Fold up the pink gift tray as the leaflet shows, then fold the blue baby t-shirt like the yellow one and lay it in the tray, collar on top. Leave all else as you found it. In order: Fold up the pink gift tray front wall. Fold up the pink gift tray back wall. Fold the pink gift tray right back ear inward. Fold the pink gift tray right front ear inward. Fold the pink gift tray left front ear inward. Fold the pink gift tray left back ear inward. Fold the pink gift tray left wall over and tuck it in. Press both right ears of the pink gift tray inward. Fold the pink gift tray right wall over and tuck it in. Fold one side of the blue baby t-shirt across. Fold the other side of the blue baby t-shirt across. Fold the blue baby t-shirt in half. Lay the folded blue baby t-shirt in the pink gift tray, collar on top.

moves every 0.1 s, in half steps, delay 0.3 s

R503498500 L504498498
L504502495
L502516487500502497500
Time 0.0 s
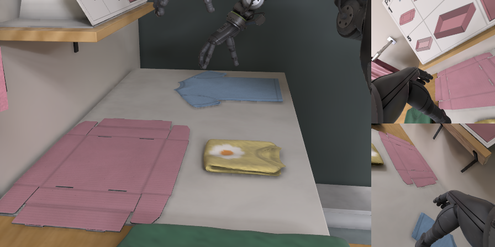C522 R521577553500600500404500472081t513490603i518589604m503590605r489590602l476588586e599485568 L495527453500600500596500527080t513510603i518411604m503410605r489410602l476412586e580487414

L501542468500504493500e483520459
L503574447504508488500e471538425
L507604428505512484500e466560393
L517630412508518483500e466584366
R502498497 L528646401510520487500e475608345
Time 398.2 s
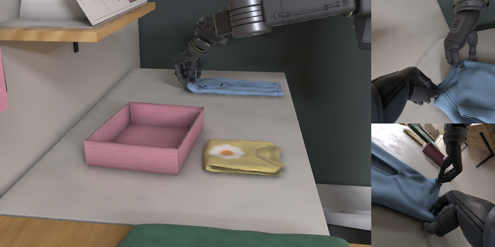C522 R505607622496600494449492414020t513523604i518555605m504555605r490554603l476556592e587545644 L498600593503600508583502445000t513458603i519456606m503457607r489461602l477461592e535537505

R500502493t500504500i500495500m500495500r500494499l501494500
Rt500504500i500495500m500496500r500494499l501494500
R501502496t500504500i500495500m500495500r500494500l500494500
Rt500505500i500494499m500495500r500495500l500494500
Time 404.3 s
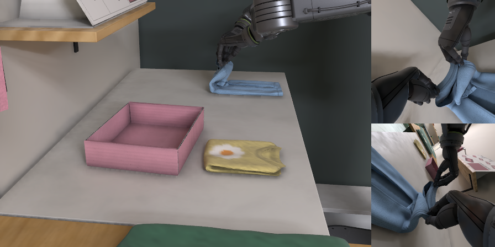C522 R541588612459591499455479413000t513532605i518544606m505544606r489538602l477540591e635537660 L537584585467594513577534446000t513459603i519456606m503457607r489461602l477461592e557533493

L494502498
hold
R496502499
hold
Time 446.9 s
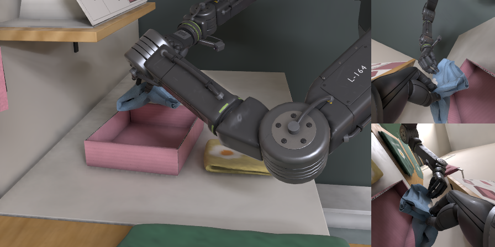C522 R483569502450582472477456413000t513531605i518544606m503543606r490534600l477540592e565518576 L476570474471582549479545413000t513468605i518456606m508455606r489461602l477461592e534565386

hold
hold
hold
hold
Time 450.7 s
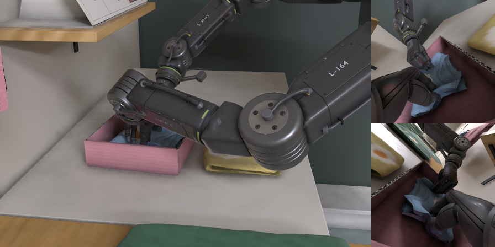C522 R479604498490599488459484410000t513530605i518544606m503543606r490534600l477540592e547523551 L472604470494599514492513401000t513468605i518457606m508455606r489461602l477461592e529565397

R503500502504500498500t504532484i497481491m501492495r500504501l499503501 Lt504469483i498517491m497509495r500497501l499496500
R503500502507500498500t501512494i499497497m501504498r498514503l498511501 L502500497493500502500t501489495i499502498m496497499r499490501l497487501
R504500505507500498500t500493499i499512500m501513499r498521503l499517501 L501500496493500502500t500508499i500488500m497489499r499484501l498479501
R505498504507500498500t500488500i499514499r500519501l500516500e496498495 L501500496490500503500t500513500i500488499m498488499r500486500l500485500
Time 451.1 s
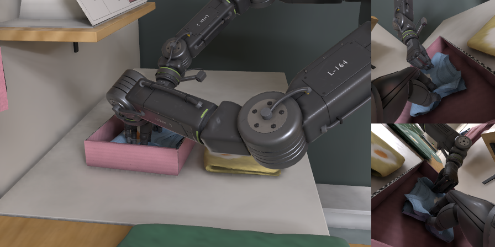C522 R479604498490599488459485410000t513530605i518544606m503543606r490534600l477540592e547522550 L472604470494599513492512401000t513468605i518457606m508455606r489461602l477461592e529565397

R502498504507500498500t500485501i499514499m500513500l501510499e499498494 L500500497490498503500t500516501i500486499m498488500r501491499
R502498504510502497500t500491501i499511498m500507500r501506499l501505499e494498491 L501498498492500504500t500509501i500488499m499494501r501493499l502496499
R502498504510500497500t500498500i500504499m500503500l501503499 L501498498492500504500t500503500i500491499m499498500
R503498502510500497500i500499500 L501498496492500504500t500499500m500501500
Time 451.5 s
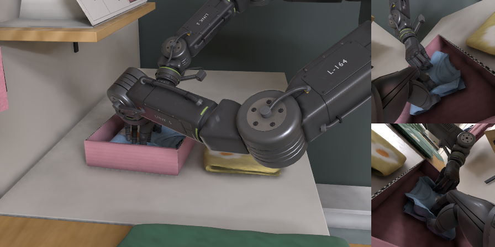C522 R479604499492599493459490409022t513522604i518557605m504556605r489556602l476558593e546521549 L472604469493599508492507401021t513478604i518445605m504443605r489445603l476442592e528564397

R505498504507500498500 L501498496492500501500
R505498504508500499500e498496493 L501498496490500503500i500500501
R504496505510500497500 L501496496490500503500i500502501
R504496505510500497500 L501496496490500503500i500504501
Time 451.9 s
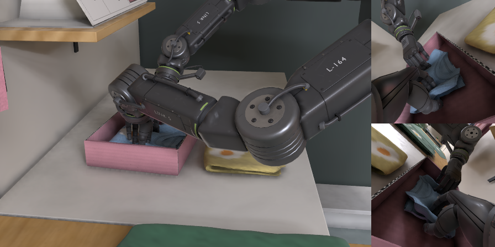C522 R479604499493600497458495409028t513520604i517561605m504559605r489559602l477561592e546519548 L471604469491600504492503400029t513481604i518437604m503441605r489441602l477439592e528563397

R504494505510500497500i501499500e498496493 L501496496490500503500i500505500
R504496505510500497500 L501496496490500503500i500505500
R504496505510500497500 L502494497492500504500
R505490504506500502500 L502488497496500505500i500503500
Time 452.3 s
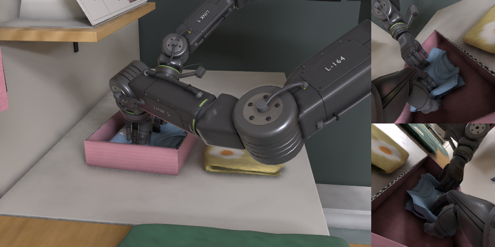C522 R480604500495600503458501409027t513520604i517559605m504559605r489559602l477561592e545517547 L471604468490599498492497400027t513480605i518439605m503441605r489441602l477439592e527563397

R508482503504500505500e504490511 L504482495501500506500
R508474503500500510500 L505476494504500508500
R509470504497500510500 L506472495508500509500i500499500
R512468504495500514500 L509470494513500510500
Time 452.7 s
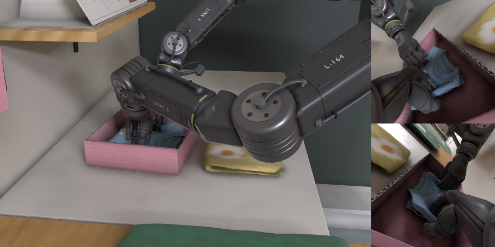C522 R480603501495600507458504409027t513520604i518559605m504559605r489559602l477561592e545515546 L471603467488599495492494401026t513480605i518442605m503441605r489441602l477439592e527562396

R515466504492500517500e520488540 L509468492516500509500
R519464502490498520500 L513466490517502511500
R520462503489498522500 L516464489519502512500
R523462503489496522500 L518464489522504511500
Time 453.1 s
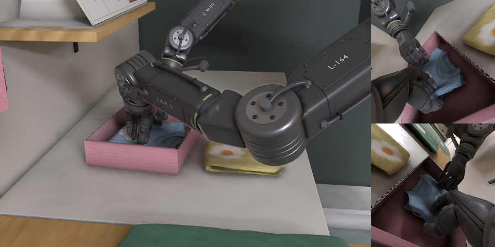C522 R481598502488599506458500409027t513520604i518559605m504559605r489559602l477561592e548512552 L472599466483598500492498400026t513480605i518442605m503441605r489441602l477439592e529562392

R526464502489496522500 L521466486522504511500
R529468502490496520500 L522468484522502511500e524500458
R528470503491498518500 L524470485518502509500
R529472505492498514500 L524472485517502508500
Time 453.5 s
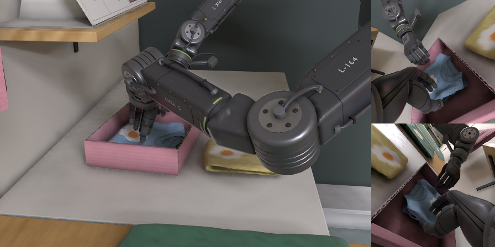C522 R484592502476597499460490409027t513520604i518559605m504559605r489559602l477561592e553510560 L474593465476597511491509401026t513480605i518442605m503441605r489441602l477439592e532563385

R529474505493498512500 L522474484512504507500
R529476505494498511500 L522476484511504506500
R529476505494496511500 L522478484511502506500
R528480503496498509500 L521482486509502504500
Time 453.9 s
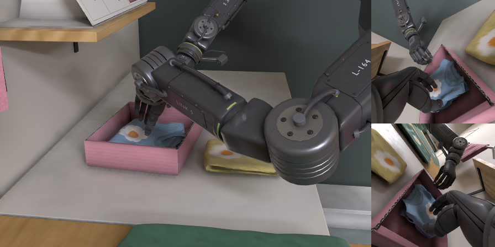C522 R488587502466594494463480409027t513520604i518559605m504559605r489559602l477561592e558508566 L477587462471593522488520403026t513480605i518442605m503441605r489441602l477439592e537562378

R525484504496498509500 L520484487509502504500
R519490502
L508494496
hold
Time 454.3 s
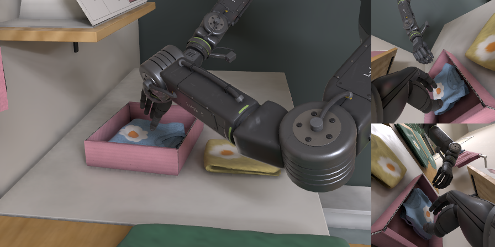C522 R492584503461592491465476409027t513520604i518559605m504559605r489559602l477561592e562507570 L480584460469591527487524404026t513480605i518442605m503441605r489441602l477439592e540562374

hold
R511490508500504497500t500496500i499504500m500504500r500504500l500504500 L512488491497494498500t500503500i500497500m500497500r500497500l500497500
R521482519501508496500t500491500i499509500m500509500r500510500l501507500 L521478483492488497500t500508500i500491500m500492500r500492500l500492500
R532472524503512492500t500486500i500514500m500514500r500515500l500514500 L529468475490484497500t500514500i500486500m500486500r500488500l500487500
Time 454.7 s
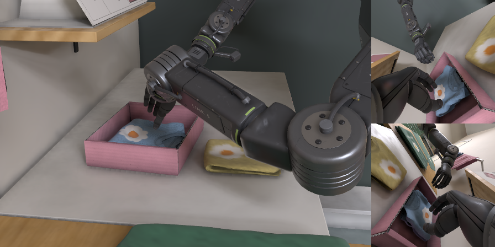C522 R493583503459591490466475409027t513520604i518559605m504559605r489559602l477561592e563507572 L481583459468590529486526404026t513480605i518442605m503441605r489441602l477439592e541562373

R537468528506516492500t500483500i500517500m500517500r500517500l500516498 L533464470488480496500t500517500i500483500m500483500r500485500l500485498
R539466532506518492500t500481500i500518500m500518500r500515500l500516496 L537462465488478496500t500519500i500482500m500482500r500484500l500485496
R541466536506520492500t500482499i500514500m500517500r500517500l500512495 L538462463488476493500t500518499i500485500m500482500r500481500l500490496
R541470536504518491500l500509496e536444499 L537464465488476493500t500512498
